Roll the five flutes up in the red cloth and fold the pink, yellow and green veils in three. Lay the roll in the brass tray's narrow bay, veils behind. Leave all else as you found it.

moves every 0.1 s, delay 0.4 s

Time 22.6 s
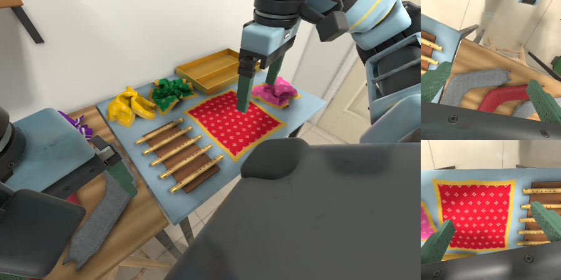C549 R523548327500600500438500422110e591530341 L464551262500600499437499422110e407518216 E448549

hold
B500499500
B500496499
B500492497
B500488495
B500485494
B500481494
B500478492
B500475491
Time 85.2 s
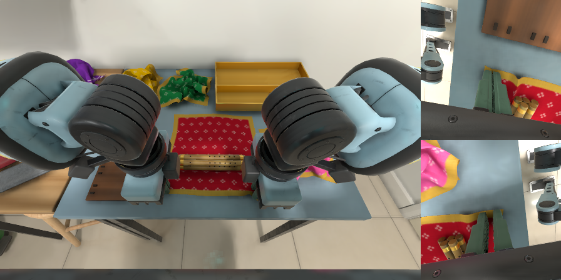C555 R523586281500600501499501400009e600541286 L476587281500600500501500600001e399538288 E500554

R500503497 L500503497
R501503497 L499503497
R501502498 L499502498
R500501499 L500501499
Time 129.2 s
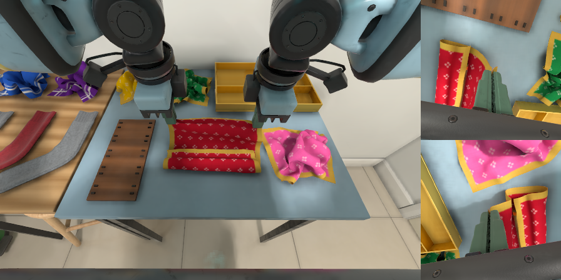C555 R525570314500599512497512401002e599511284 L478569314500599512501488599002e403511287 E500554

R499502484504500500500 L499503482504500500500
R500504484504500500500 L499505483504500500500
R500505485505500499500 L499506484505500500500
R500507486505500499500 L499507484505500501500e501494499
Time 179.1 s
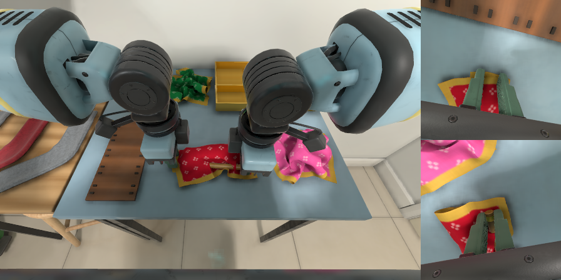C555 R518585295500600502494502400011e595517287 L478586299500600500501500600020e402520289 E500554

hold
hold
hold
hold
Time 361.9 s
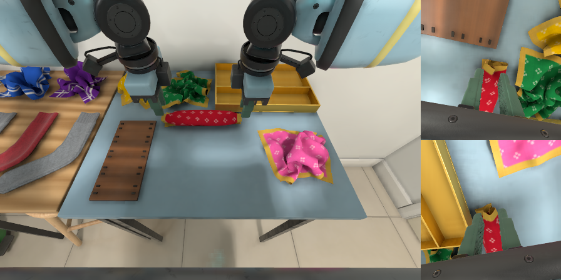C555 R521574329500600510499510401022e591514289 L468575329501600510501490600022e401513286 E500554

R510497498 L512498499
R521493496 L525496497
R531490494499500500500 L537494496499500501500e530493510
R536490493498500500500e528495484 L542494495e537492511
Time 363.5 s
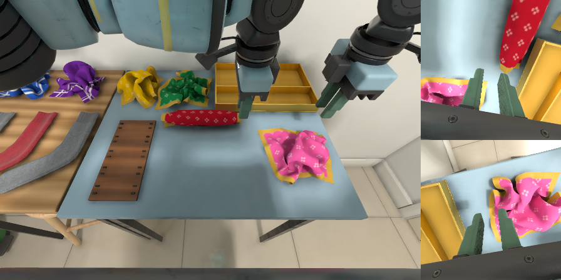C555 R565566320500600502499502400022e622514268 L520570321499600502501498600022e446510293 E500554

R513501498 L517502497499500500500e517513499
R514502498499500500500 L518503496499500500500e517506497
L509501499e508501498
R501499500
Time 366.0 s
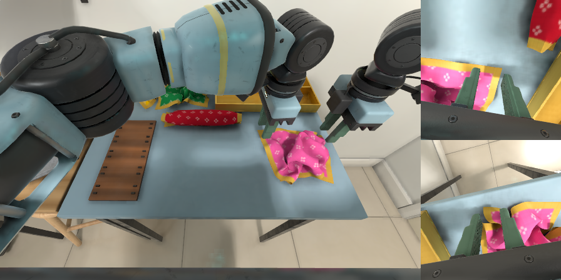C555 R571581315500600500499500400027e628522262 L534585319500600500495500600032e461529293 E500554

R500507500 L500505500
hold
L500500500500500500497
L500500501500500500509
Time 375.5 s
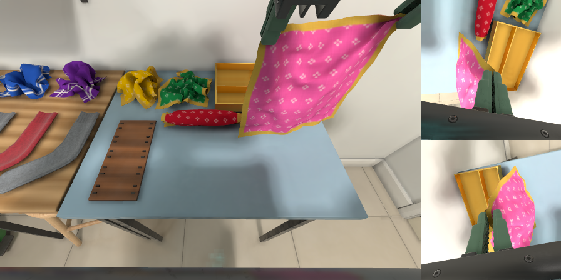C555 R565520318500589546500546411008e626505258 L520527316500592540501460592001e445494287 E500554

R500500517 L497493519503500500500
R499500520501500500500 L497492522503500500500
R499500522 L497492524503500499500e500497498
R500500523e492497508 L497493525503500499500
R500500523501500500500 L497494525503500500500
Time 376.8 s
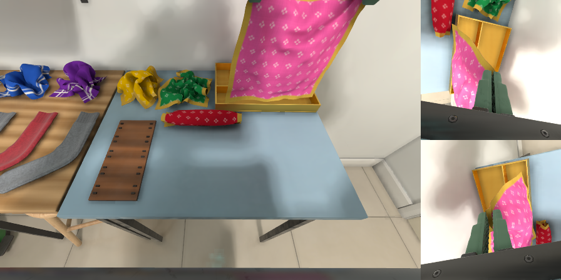C555 R565520343501587549499549413008e617505268 L518521342501587549501451587001e449495287 E500554

hold
hold
R499500499 L499500499
R498500498 L498500498 B501498500
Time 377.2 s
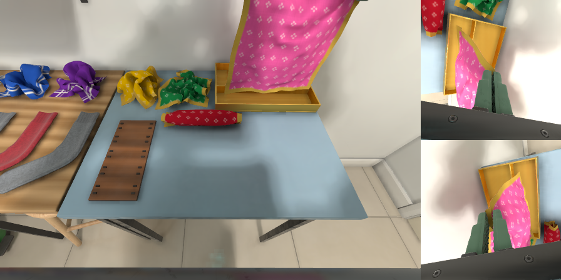C555 R565520346501586550498550414008e616505269 L518521345500587550501450587001e450496287 E500554

R496499497 L496499497 B503496500
R495500497 L496500497 B504495500
R494501496 L494500496 B505494500
R491500495e498495499 L491500494 B505492500
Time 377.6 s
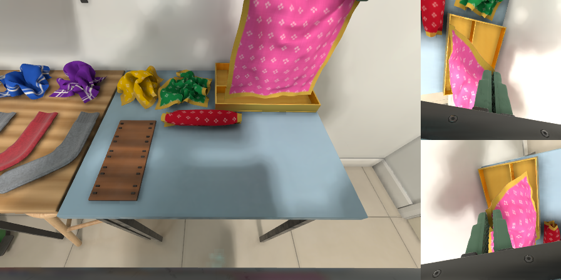C555 R565520345501586550498550414008e616505269 L517521344500587550501450587001e450496287 E500554

R490500494 L491500493 B506491500
R491500493 L491500493 B507490500
R490500492 L489500493 B508489500
R488500492499499500500 L488500492e484496499 B509488500
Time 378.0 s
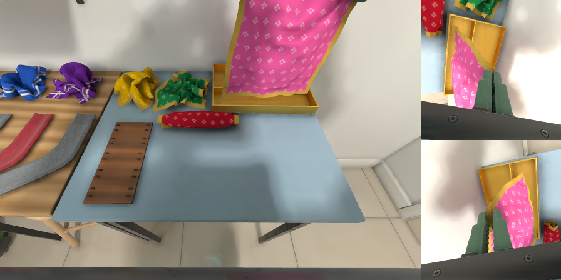C555 R563520344501586550498550414008e616505269 L515521343501587550501450587001e446495287 E500554

R487500491 L488500491 B509488500
R487500490 L487500491 B509488500
R487500490 L486501490 B510487500
R487500491 L486500490 B510487500
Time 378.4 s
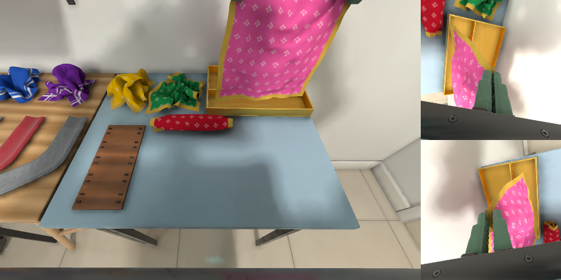C555 R558520341501586550498550414008e614503269 L510521339501587550501450587001e440495287 E500554

R487501492 L487500491 B510487499
R487500491 L487500491 B509487499
R487499491 L488500491 B509488500
R488500491 L488500491 B508488500
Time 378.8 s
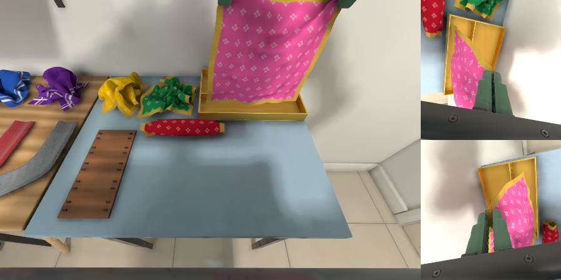C555 R552520336501587550499550413008e613502270 L505521335501587550501450587001e433494287 E500554

R489500492 L489500492 B508489500
R490500493 L490500493 B508490500
R491500494 L491500494 B507491500
R492500494 L491500495 B505492500
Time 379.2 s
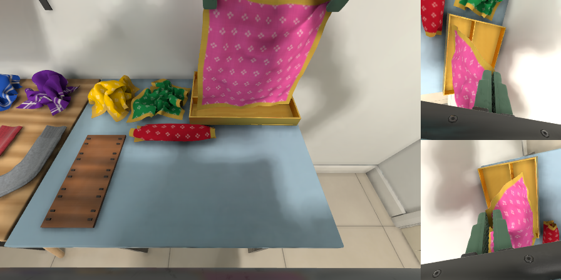C555 R546520332501587550499550413008e611501272 L498521331501587550501450587001e426495287 E500554

R494499494 L494500495e493497497 B504494500
R495499496 L495499496 B504495500
R496500498 L496500497 B503497500
B502498500
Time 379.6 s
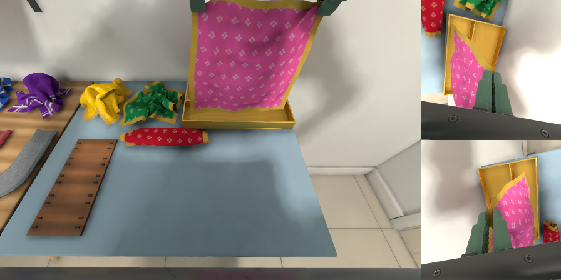C555 R542520330501587550499550413008e609500272 L495521328501587550501450587001e422495286 E500554

R499500499 L499500499
hold
hold
hold
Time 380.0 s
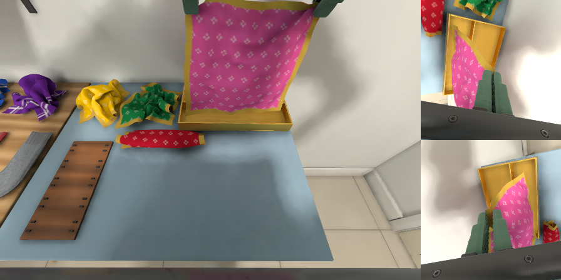C555 R540520328501587550499550413008e608499273 L493521327501587550501450587001e419494285 E500554

hold
hold
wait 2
R500500505 L500500505
R501500511 L499501511
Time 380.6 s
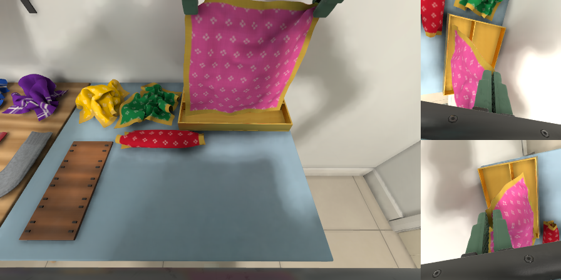C555 R540520328501587550499550413008e608499273 L493521327501587550501450587001e419494285 E500554

R501501515 L499501515
R501502517501500500500 L500501517501500500500
R501501519 L500501519
R502501521501500500500 L499501521501500500500
R502501522 L499501522
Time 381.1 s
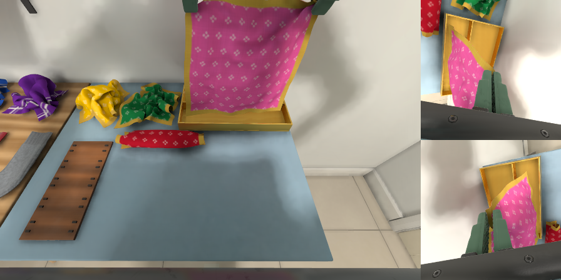C555 R541520331501587550499550413008e607500274 L493521330501587550501450587001e420495286 E500554

R502501523501500500500 L499501523501500500500
R502501523 L499501523
R501501524502500500500e492500505 L499501524502500500500
R501501524e491499505 L499501524
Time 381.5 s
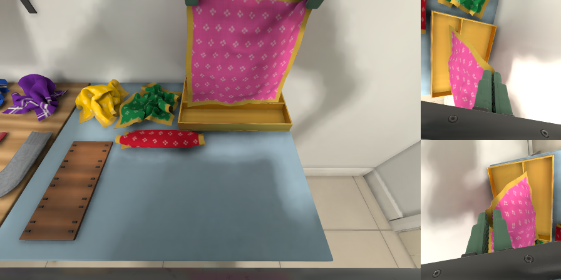C555 R541521340501586550499550414008e605501276 L492522339501586550501450586001e422496287 E500554

R502500523e491500505 L499501523
R502501522 L499501522
R502501522501500500500 L499501521501500500500
R501501520 L499501520
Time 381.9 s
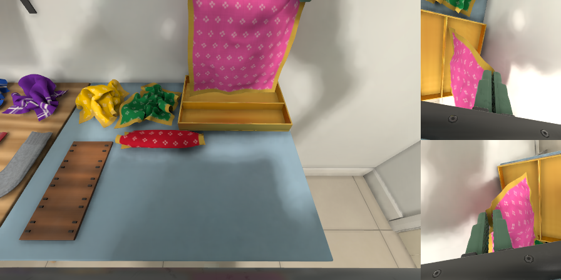C555 R542521350501586552499552414008e602502279 L492523349500586552501448586001e425498288 E500554

R501501518501500500500 L499501518
R501500515 L499500515501499500500e508500500
R501500512 L500500512e507498499
R501500507501500500500 L500499507501500500500
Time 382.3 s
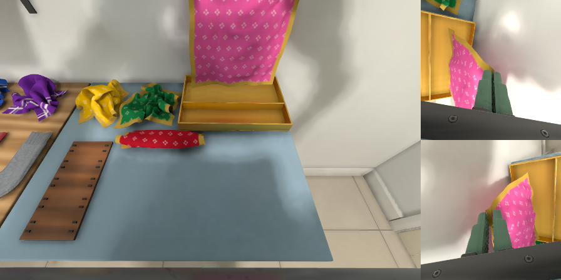C555 R543522360501585552499552415008e597502282 L492523358500585552501448585001e429500290 E500554

L500500503
hold
hold
hold
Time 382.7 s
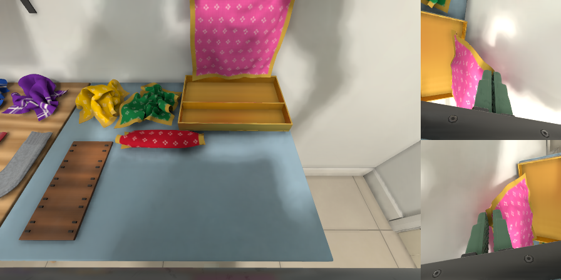C555 R543522366500585553499553415008e593503284 L491523364500585553501447585001e433500290 E500554

hold
hold
hold
hold
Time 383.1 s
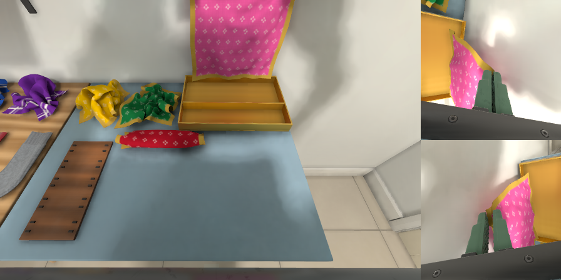C555 R543522366500585553499553415008e593503284 L491523365500585553501447585001e434500290 E500554

hold
hold
hold
hold
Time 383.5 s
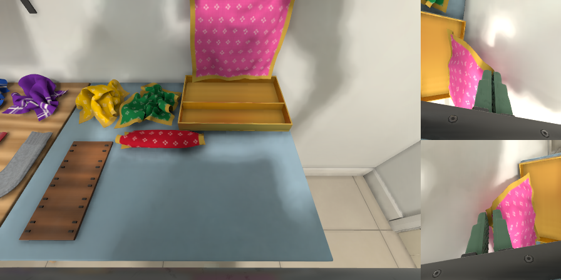C555 R543522366500585553499553415008e593503284 L491523365500585553501447585001e434500290 E500554

hold
hold
hold
hold
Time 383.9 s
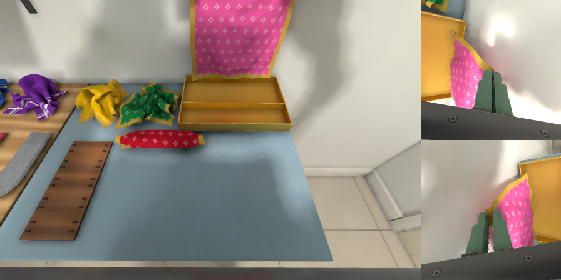C555 R543522366500585553499553415008e593503284 L491523365500585553501447585001e433500290 E500554

R500504502 L500504502
R501509505 L500508504501500499500
R501512507 L499512506
R501512508501500500500 L498512508501500500500
R500510510502500500500 L499511510502500500500
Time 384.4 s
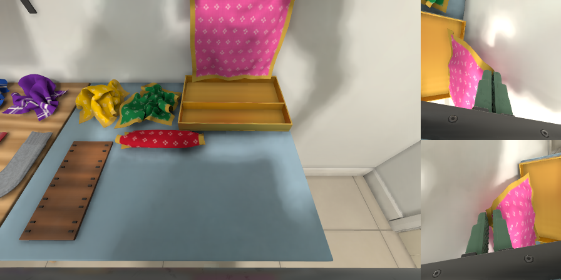C555 R543522366500585553499553415008e593503284 L491523365500585553501447585001e433500290 E500554

R501509510502500500500 L500509510
R500509509502500500500 L499508509501500500500
R500508505 L500508506501500500500
R500509499 L500509499
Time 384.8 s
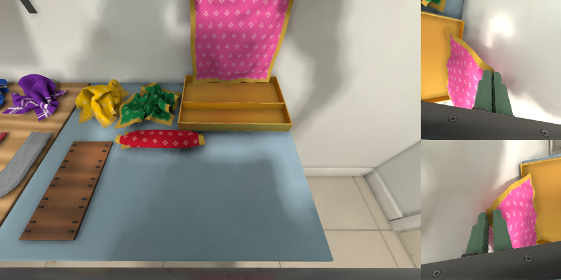C555 R544526368500585553499553415008e593506285 L491528367501584554501446584001e433503291 E500554

R500509493e508501497 L500509493
R500508489498500501500 L500508490499500500500
R500506487497500500500 L500507488497500500500
R501507488497500500500 L500507487497500500500
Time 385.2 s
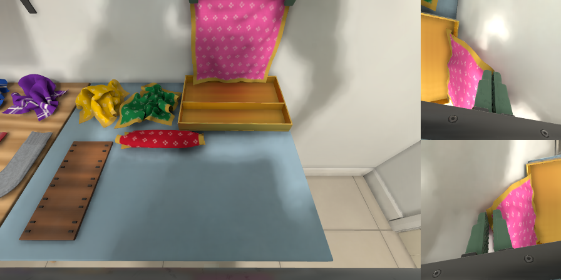C555 R544530372501583555499555417008e593508286 L491531371501583556500444583001e433505292 E500554

R500508488497500500500 L500508488498500500500
R500510488 L500509489498500500500
R500511489498500500500 L500510489497500500500
R500509491498500500500 L500509491
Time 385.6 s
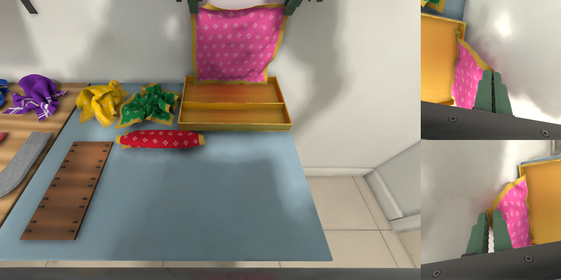C555 R544534368500584554499554416008e596509285 L491535367501584554501446584001e430507292 E500554

R500507493498500500500 L499507493499500500500
R500504496 L499505496499500500500
hold
L501500500
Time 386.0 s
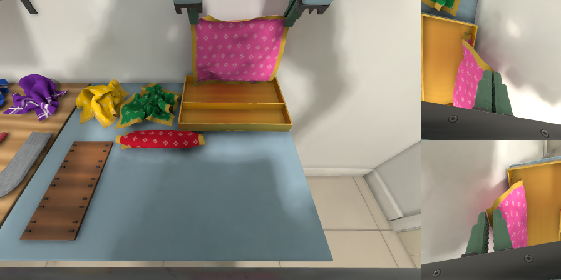C555 R544538363500586551499551414008e599511284 L491539362501586551501449586001e427508293 E500554

R500500500
hold
hold
hold
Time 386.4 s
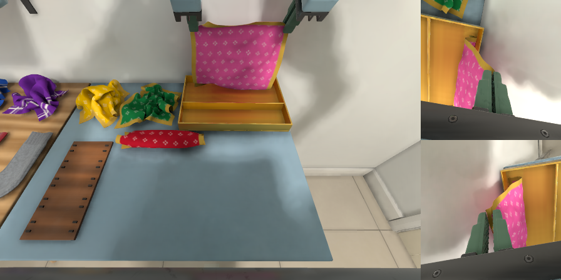C555 R544540361500587550499550413008e600511283 L491541360501587550500450587001e426509293 E500554

R500500499 L500500499
R500500495 L500500495e497495498
R500500491499500500500 L500500491499500500500
R499499487498500500500 L500499488498500500500
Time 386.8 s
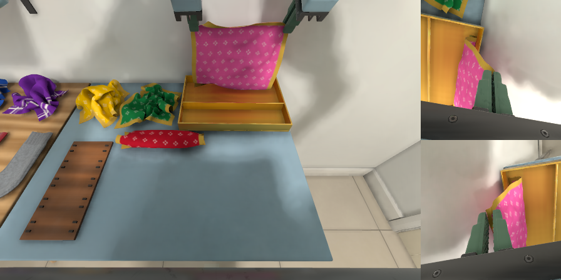C555 R544540361500587550499550413008e600511283 L491541360501587550500450587001e426509293 E500554

R499499486498500500500 L499499486498500500500
R500499486498500500500e505496496 L499499487498500501500
R500499488e504494496 L500499489
R500500493e502497498 L501500493499500500500
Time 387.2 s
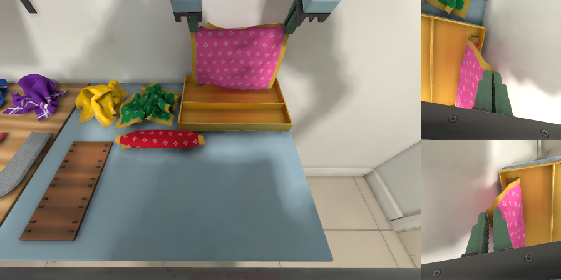C555 R544539359500587549499549413008e601511283 L491541358501587550500450587001e425507292 E500554

R500501498499500500500
hold
hold
hold
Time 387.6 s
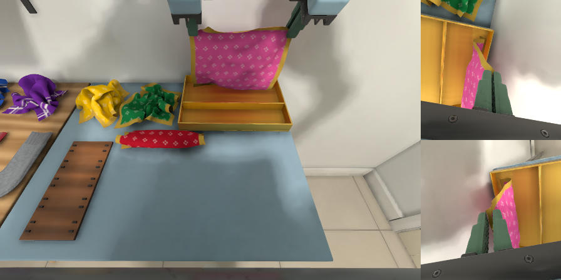C555 R543539353500588547499547412008e604510281 L491540352500588547501453588001e423507292 E500554

hold
hold
hold
hold
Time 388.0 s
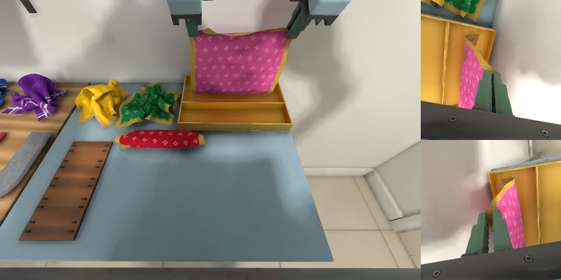C555 R544539353500588547499547412008e603510281 L491540352501588547501453588001e423507291 E500554

R500500504501500500500 L500499505
R500499507 L500499510501500500500
R500499510501500500500 L500500514
R500499511 L500500515501500500500
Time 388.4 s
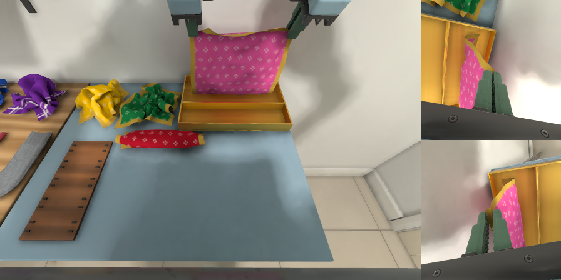C555 R543539353500588547499547412008e603510281 L491540352501588547501453588001e423507291 E500554

R501500510501500500500 L500499514
R501500508 L500499511501500500500
R500500505501500499500 L500499506
hold
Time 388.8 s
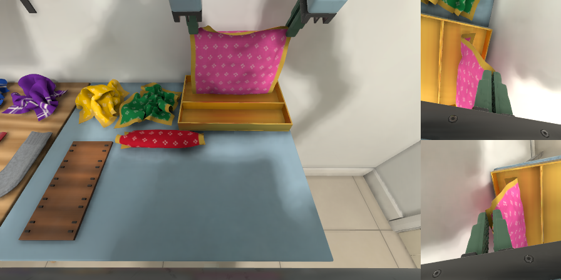C555 R543539355500588548499548412008e602510282 L491540355500588547501453588001e425507292 E500554

hold
L500500500
hold
R500500499
